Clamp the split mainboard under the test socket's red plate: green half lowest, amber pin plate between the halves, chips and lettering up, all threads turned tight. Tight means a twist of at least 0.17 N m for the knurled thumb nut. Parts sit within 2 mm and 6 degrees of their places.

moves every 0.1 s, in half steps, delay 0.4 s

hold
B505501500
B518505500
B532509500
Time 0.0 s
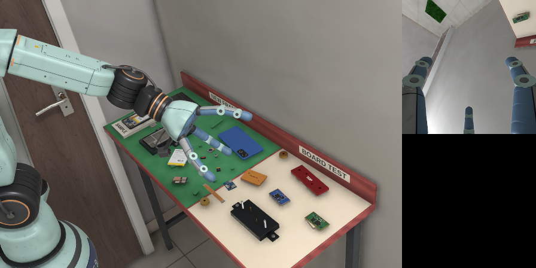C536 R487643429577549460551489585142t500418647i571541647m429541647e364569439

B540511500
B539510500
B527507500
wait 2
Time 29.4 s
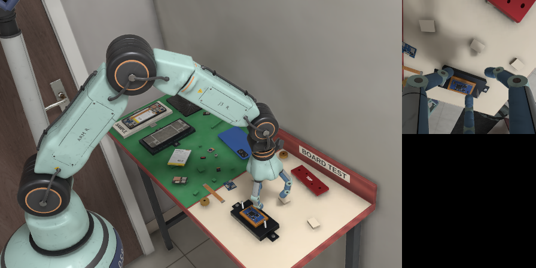C536 R510720470498600501557502418067t500459646i536521647m464521646e446603457

R582504542500402496500
R576512540501410494500
R566524534500424496500
R549528526500440496500
R531526518500462496500
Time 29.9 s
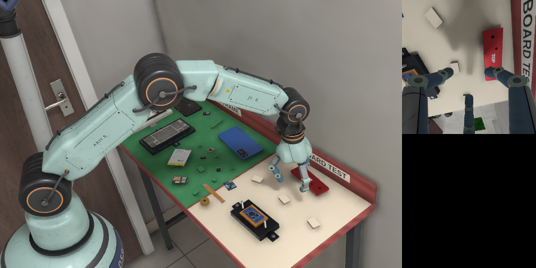C536 R533721482500600500600500496067t500459646i536521647m464521646e457621463

R518514509501480498500
R507506504
hold
hold
R500506500
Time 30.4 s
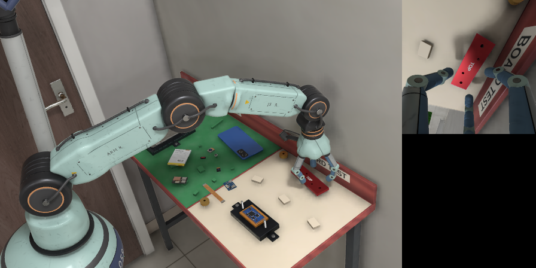C536 R544727489502600501590498543067t500459646i536521647m464521646e463639467

R500512500499500497500
R500518500
R500522500
R500522500
R500518500
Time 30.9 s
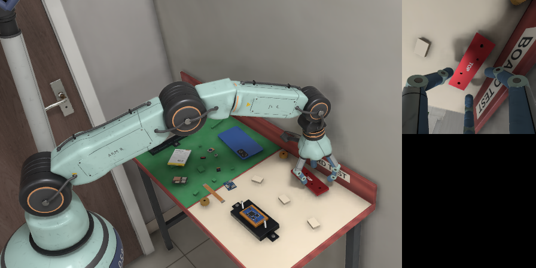C536 R545728489503600501590497543067t500459646i536521647m464521646e463639467

R500514500
R500510500
R500506500
hold
R500502500t500505500i495497500m504497500
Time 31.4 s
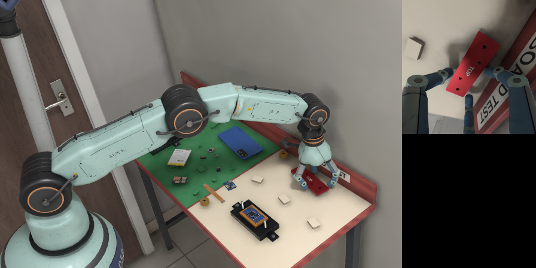C536 R545733489503600501590497543067t500459646i536521647m464521646e464642467

hold
Rt500505500
Rt500500501i496498500m504498500
Rt500503499i496498499m503498499
Rt500507498i493495498m507496498
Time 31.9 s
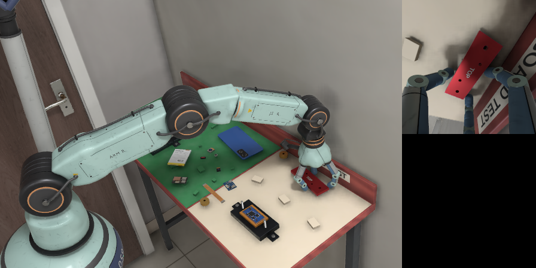C536 R545734489503600501590497543061t500462647i533519647m467519646e464642467

Rt500508498m506496498
Rt500509498i494494498m506495498
Rm504494499
Rm503494499
Rt500508498i497494498m502494499
R500498500
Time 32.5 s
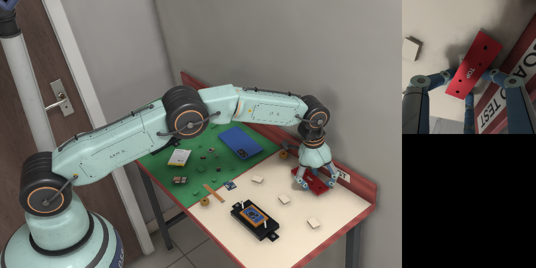C536 R545734489503600501590497543052t500463646i527517646m473518645e464642467

R500490500
R498480499i495495499m505496499
R494462495
R487446491
R468446480500496500500
R448458466499494502500
R426472451499494502500m502494499
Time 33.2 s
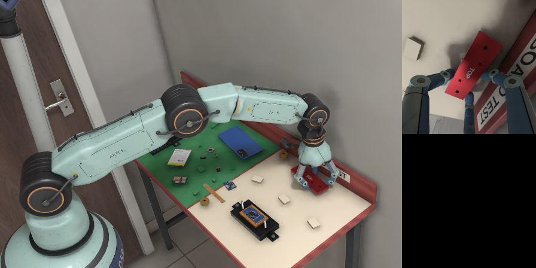C536 R544731489503600501590497544051t500463646i526517646m473518645e463638467

R409486440499492502500
R400494436499492502500
R398500435499492502500
R403500439501492503500
R410500443501492503500i498494498m501494499
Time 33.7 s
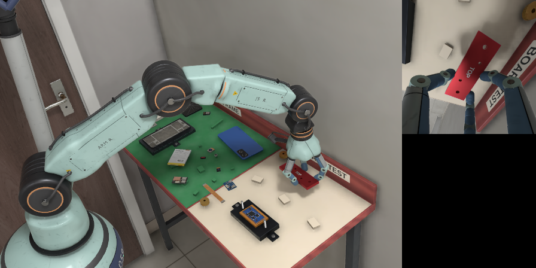C536 R531720480503600501588497547049t500463646i525517646m475517645e453614461

R427506453499494502500
R447510467499496502500
R471514481
R488516492499498502500i497496499m503496499
R496510498
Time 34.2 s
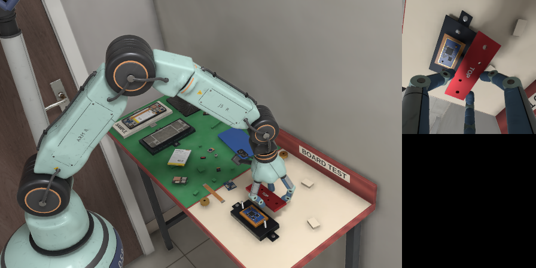C536 R505720463503600502584496554049t500463646i525517646m474517645e441597453

R500504500499500502500
R500500500
hold
hold
R500502500505500503500
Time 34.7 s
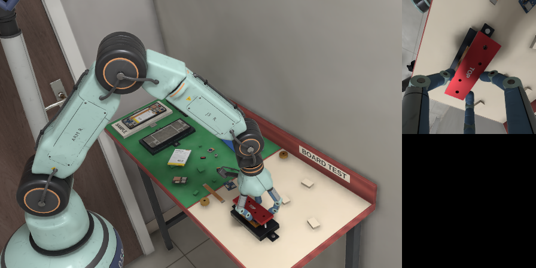C536 R500724459503600501583497556049t500463646i524517645m474517645e441596452

R501504498509500504500
R501504498507500504500
R500502500
R500504500
R500504500
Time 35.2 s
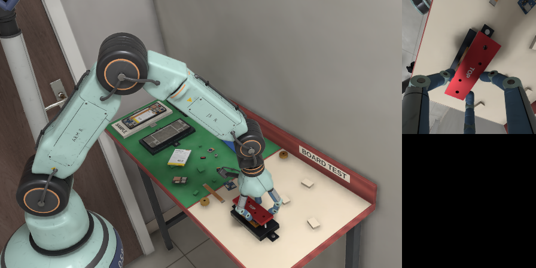C536 R500724459501600504583497555049t500463646i524517645m474517645e442597451

R500506500
R500508500
R500508500
R500508500
R500510500
